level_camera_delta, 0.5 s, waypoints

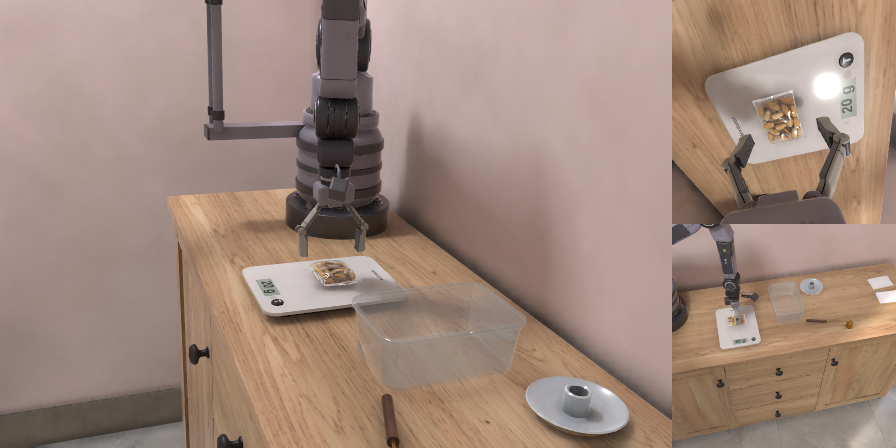R 7 373 958, 0 100 0, -94 0 -33, 78. Camera 444, 1 33 94, 100 -4 0

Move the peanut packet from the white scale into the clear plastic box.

R504531504501501500488
